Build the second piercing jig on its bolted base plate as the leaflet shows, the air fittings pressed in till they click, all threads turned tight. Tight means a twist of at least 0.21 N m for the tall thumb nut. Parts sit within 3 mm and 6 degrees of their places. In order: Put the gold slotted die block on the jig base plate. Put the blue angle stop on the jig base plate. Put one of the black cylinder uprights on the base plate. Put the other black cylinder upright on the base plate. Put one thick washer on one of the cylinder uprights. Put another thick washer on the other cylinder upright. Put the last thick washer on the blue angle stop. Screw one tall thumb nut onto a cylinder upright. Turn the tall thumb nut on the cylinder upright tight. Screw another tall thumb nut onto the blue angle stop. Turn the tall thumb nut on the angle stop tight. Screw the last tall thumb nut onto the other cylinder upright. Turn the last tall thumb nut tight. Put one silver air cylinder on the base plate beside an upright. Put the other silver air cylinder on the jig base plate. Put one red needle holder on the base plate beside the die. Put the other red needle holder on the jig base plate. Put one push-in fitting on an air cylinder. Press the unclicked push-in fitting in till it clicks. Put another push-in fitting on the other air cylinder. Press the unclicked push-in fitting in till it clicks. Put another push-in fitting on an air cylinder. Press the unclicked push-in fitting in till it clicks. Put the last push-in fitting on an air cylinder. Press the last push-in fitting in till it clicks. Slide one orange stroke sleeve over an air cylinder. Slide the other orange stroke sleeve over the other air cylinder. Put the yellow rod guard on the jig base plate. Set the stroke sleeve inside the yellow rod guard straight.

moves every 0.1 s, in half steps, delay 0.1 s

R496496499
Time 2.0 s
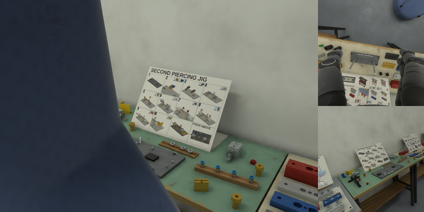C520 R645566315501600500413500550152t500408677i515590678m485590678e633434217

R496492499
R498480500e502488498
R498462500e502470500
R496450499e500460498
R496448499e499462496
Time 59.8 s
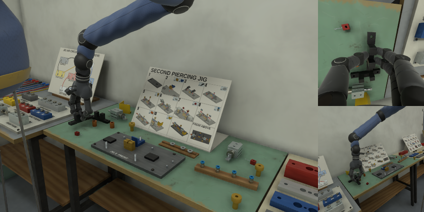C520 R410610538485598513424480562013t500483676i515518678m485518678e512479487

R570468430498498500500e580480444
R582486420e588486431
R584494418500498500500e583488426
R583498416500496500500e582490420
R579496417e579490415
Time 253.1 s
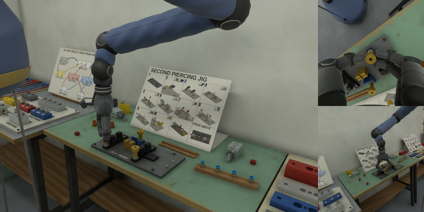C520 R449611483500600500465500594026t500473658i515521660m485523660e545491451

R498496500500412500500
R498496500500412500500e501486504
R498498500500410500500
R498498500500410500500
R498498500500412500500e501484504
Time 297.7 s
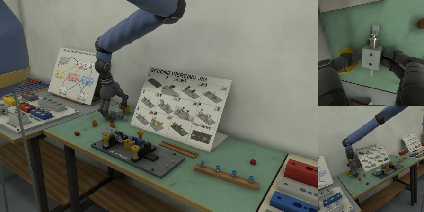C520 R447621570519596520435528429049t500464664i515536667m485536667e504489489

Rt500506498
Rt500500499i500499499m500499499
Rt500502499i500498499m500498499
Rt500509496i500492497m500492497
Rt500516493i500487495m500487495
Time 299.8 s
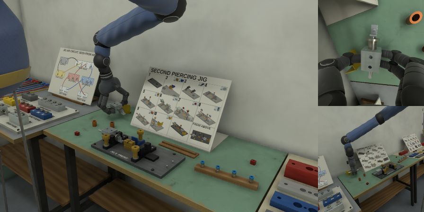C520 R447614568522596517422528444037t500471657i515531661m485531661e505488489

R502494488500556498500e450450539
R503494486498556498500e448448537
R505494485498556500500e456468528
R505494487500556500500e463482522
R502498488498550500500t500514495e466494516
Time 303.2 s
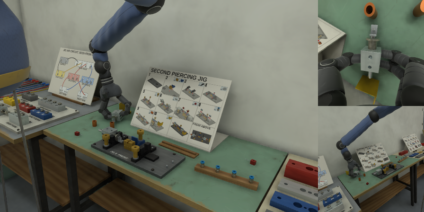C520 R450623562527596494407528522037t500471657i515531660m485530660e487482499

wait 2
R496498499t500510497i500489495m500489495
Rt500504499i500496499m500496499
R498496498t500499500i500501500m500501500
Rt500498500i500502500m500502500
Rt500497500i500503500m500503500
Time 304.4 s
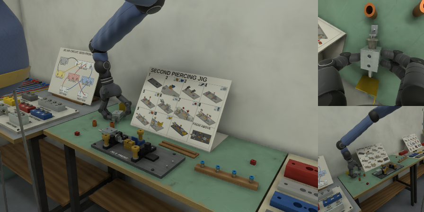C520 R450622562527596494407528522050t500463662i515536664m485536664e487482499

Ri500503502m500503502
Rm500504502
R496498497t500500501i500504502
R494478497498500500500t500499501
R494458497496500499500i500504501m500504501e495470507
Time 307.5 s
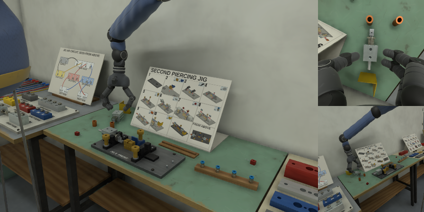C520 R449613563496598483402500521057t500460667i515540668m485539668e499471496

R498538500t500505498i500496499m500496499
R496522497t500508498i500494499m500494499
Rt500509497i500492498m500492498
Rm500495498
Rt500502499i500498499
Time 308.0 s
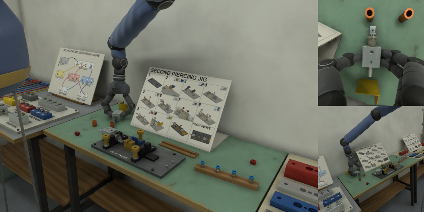C520 R449621563496598483402500522040t500469663i515532666m485532666e497478496

R498496500t500494501i500505500m500505500
Rt500503498i500498499m500498499
Rt500513493i500489494m500489494
Rt500518489i500483489m500483489
Rt500516488i500484488m500484488
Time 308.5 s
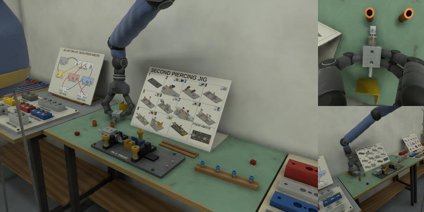C520 R449621563496598483402500522036t500471660i515530663m485530663e497478496

Rt500518489i500483490m500483490
Rt500521490i500481492m500481492
Ri500482493m500482494
hold
hold
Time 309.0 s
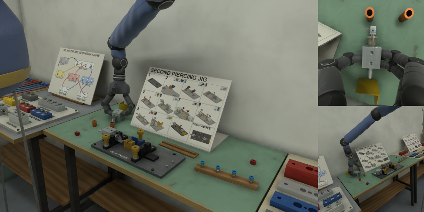C520 R449621563497598483402500522035t500472658i515529661m485530661e497478496

hold
hold
R498494498
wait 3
R498472500
R499444496500502500500e510466502
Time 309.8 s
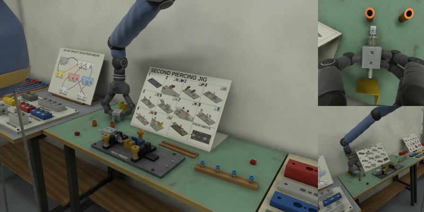C520 R449621563497598483402500522035t500472658i515529661m485530661e497478496

R505420485500508500500
R512412468500518500500e553450479
R528428438500536500500e583462457
R541454410498550500500e604486434
R548480395498558502500e613508415
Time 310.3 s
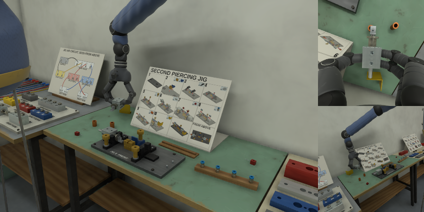C520 R452602555494599485407500537035t500472658i515529661m485530661e512465489

R548492393498562502500e612520403
R549498391498562502500e605526397
R547498391498562502500e597520394
R547498391498562502500
R547496391498562500500
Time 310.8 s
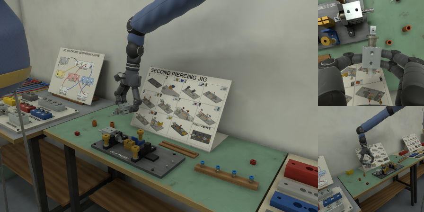C520 R466600526486599491443500582035t500472658i515529661m485530661e543468462

R549496391500562500500
R547498391500560502500e571510371
R547498391498560502500e563504369
R547498393498562500500e555502368
R547498393500562500500e545500366
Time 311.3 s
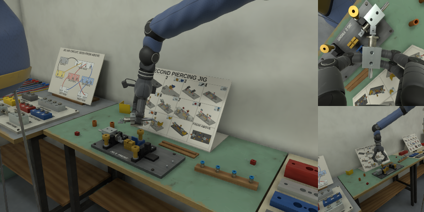C520 R480600496483599500499500600035t500472658i515529661m485530661e564471426

R544496394500560502500e540494361
R541496400500556502500
R537500411500548500500
R526516440498534500500
R512530470498518500500
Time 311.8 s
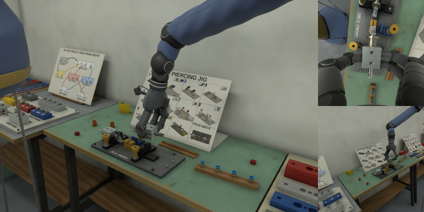C520 R493600469485598510552500585035t500472658i515529661m485530661e574470391

R502522488
hold
R498496498500500500500
hold
hold
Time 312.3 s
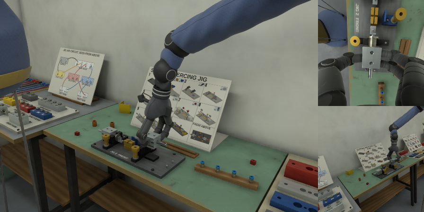C520 R495605465486599510559500580035t500472658i515529661m485530661e574471387

hold
Rt500521489i500482493
hold
hold
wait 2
R498504502502500502500
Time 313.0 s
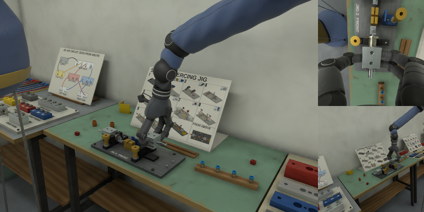C520 R495605465486599510559500580035t500472658i515530661m485530661e574471387

R499510504503502505500
hold
hold
hold
hold
hold
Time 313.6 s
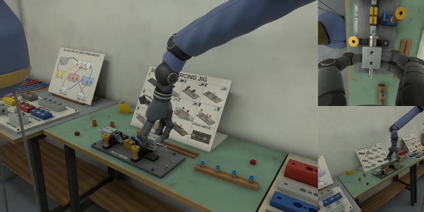C520 R495607465484598511560501580035t500472658i515530661m485530661e574472386

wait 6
R496498499
hold
R496498497
hold
hold
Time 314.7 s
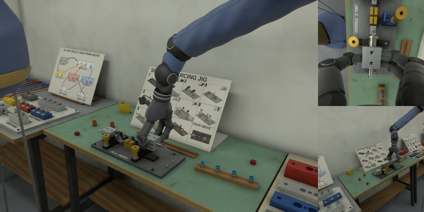C520 R495607465484598511560501580035t500472658i515530661m485530661e574472386

R498494500500500502500
R498496498
R501498494500500502500
R501502496
R498506498
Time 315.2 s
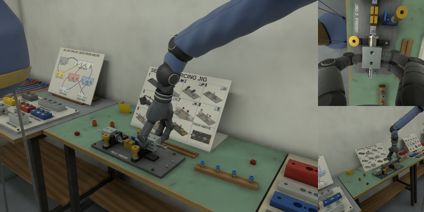C520 R495607465483598511560502580035t500472658i515530661m485530661e574472385

R496508499
R496506501
R496504501
R496500499
R496498497
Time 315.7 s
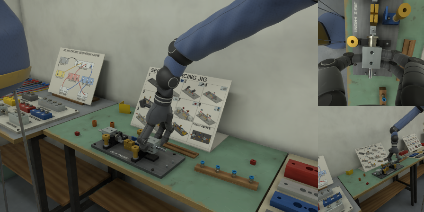C520 R495610465482598511560502580035t500472658i515530661m485530661e574473386

R496500497
R498500500
R498500500
hold
R496500499
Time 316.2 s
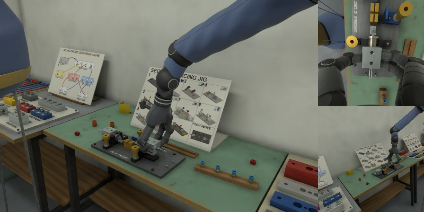C520 R495611465482598511560502580035t500472658i515530661m485530661e574474386

R498502500
R498506498e500498502
R496508497
R498506500
R498506500
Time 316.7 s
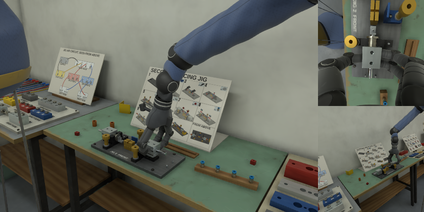C520 R494614465482598511560502580035t500472658i515530661m485530661e574474387

R498506500
R498508498
R498508498
hold
R498500498
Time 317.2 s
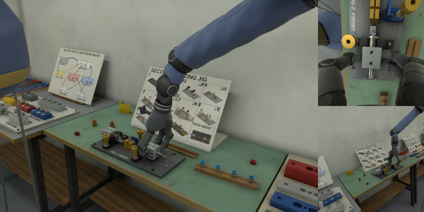C520 R495616465483598511560502580035t500472658i515530661m485530661e573475388

hold
hold
R498496500
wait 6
Rt500522488i500482494m500482494
hold
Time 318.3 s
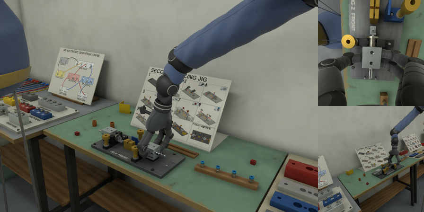C520 R495616465483598511560502580035t500472658i515530661m485530661e573476388

Rt500512494i500490497m500489497
R496502497t500501500i500498500m500498500
Rt500498500i500501500m500501500
Rt500498500i500502500m500502500
Rt500497500i500503500m500503500
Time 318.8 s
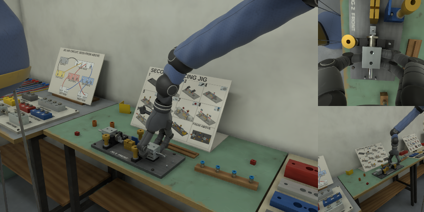C520 R495616465483598511560502580039t500469658i515531662m485531662e573476388

Rt500495502i500506500m500505500
Rt500494502i500505500
Rt500496501i500502500m500502500
hold
R498498500
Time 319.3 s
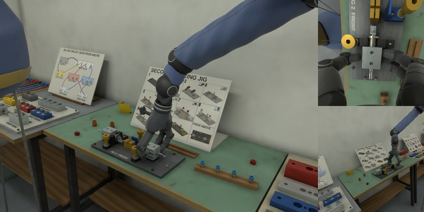C520 R494617465482598511560502580050t500464660i515537662m485536662e573476388

hold
Rm500499500
R498486498i500499499
R498464498
R502450498500490498500
R509446496499474496500
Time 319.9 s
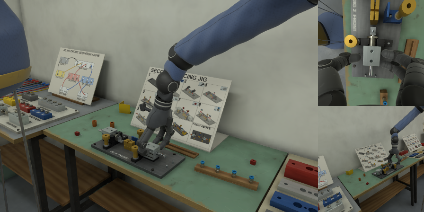C520 R495612465483598511559502581050t500463660i515535661m485535662e574474386

R515452495497460493500
R521470494497448493500
R524486492498442491500e499488516
R526494491498440489500e501486518
R526496493500440490500e499490516
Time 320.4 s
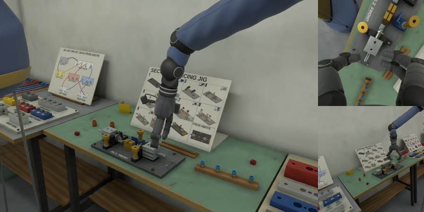C520 R501604463486599503518500598050t500463660i515535661m485535662e574469387

R524498492502440490500
R522498490502440490500
R524496490504442491500
R524496490504442491500
R525498488505442493500e501492486
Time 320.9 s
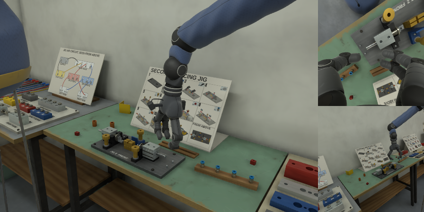C520 R509604460494600499461498592050t500463660i515535661m485535662e574468388

R526498491507442493500
R526496491507442493500
R528496489507440493500
R530498489509440496500
R532498492509442498500
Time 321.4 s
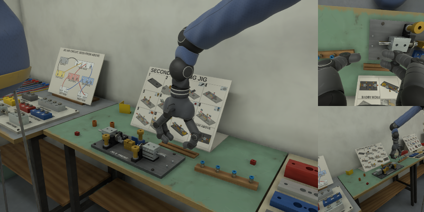C520 R517604458500600504417497555050t500463660i515535661m485535662e575466381

R536498492511442498500
R538498493511442498500e501486441
R542496492510442500500e499484439
R548496495510442502500e499484439
R556496496510442502500
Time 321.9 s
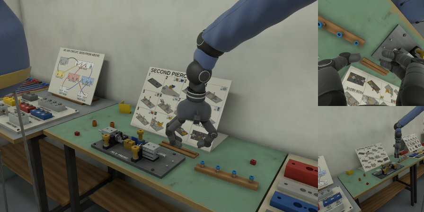C520 R530604456495599512400496495050t500463660i515535661m485535662e575462363

R567496500509442504500
R583498503509442504500
R600498511509452504500
R613496517506472503500
R616496524502488500500
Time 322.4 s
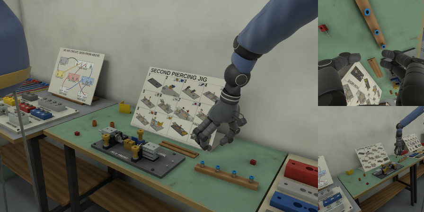C520 R552604458485598515412494452050t500463660i515535661m485535662e575460355

R615498526
R611500527500500498500
R598510522e504502545
R572524516
R539536507
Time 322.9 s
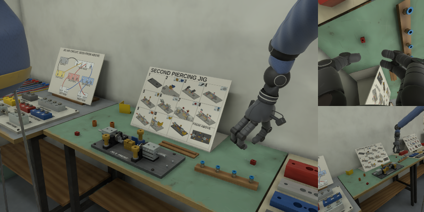C520 R583606465484598515414493449050t500463660i515535661m485535662e575461362

R514534503
R502516500
hold
hold
hold
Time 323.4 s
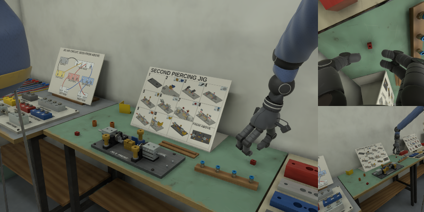C520 R586612466485598515414494450050t500463660i515535661m485535662e576463367

R496496499
hold
hold
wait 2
R500520498t500508499i500492499m500493499
R503542496t500512499i500488499m500488499
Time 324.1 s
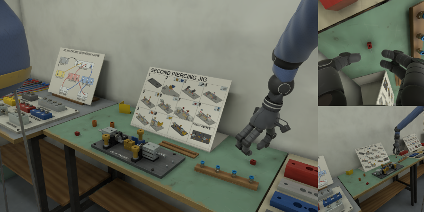C520 R586613466485598515414495450049t500463660i515535661m485535662e576463367

R502546498
R500536498500500498500m500494499
R498518498t500503500i500495500m500494500
Ri500495500m500495500
Rt500502500
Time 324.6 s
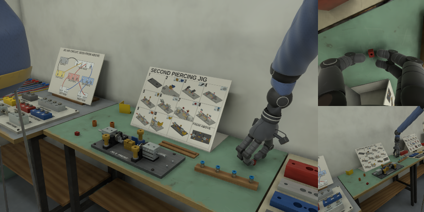C520 R587623466485598515414495449023t500476659i515521660m485521661e575466372

Rt500503500
Rt500501499i500499499m500498499
R498498500t500502500i500497500m500496500
Rt500505500i500495500m500495500
Rt500505500m500495500
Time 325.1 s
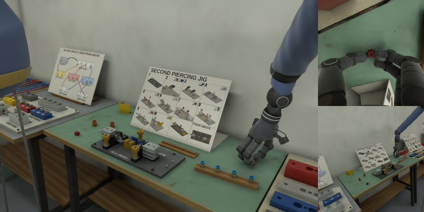C520 R587623466486598515414495449017t500478659i515518660m485517660e575466372

Rt500505500i500495500m500495500
Rt500504500i500495500m500495500
Rt500504500i500495500m500495500
Rt500499500i500500499m500495500
Rt500501498i500498498m500500499
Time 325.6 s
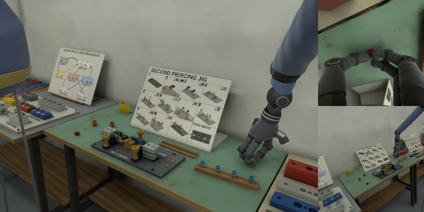C520 R587623466486598515414495449005t500484660i515513661m485510660e575466372

Rt500503497i500497498m500500498
hold
Rt500504498i500496499m500498499
hold
Rm500499500
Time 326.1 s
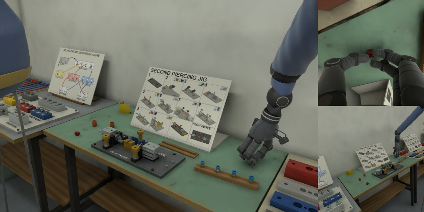C520 R587623466486598515414495449004t500484659i515513660m485508658e575466372

Rt500504498i500495498
hold
hold
R498474498
R496450499
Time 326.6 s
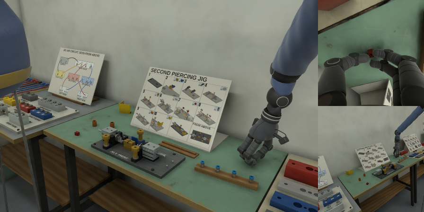C520 R587622465486598515414495449004t500484659i515513661m485508658e575466372

R484430499
R465422502500498500500
R434436506500496500500
R400460510500496502500e501490496
R384482513500496502500e502496513
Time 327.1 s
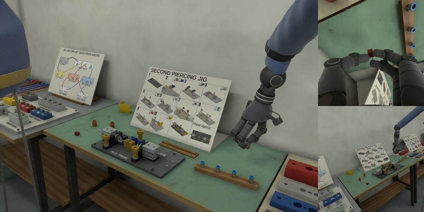C520 R576606466486598515415496448004t500484659i515513661m485508658e575462363

R380494512498494500500
R378498510
R380498510500496502500
R380498510502494502500
R378496512502494502500e500506545
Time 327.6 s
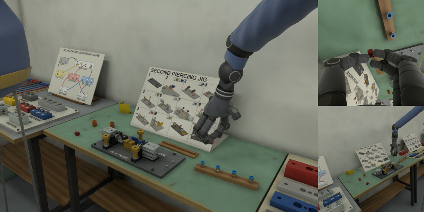C520 R544605470485598514417496445004t500484659i515513661m485508658e576462367

R378496512500496500500
R380496510500496500500
R380498510500494502500t500503499i500494497
R380498510500494502500
R380498510500496500500e490516577
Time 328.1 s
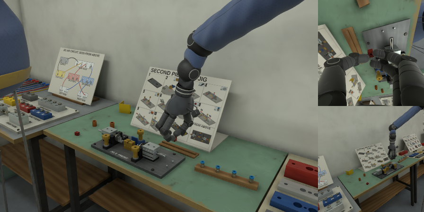C520 R510605474485598514420496441004t500484659i515513661m485508658e575465382

R382498510500496500500e487518581
R392498510500496502500e484520576
R407502507500496502500e484522566
R440516505e488520544
R471528501502498500500
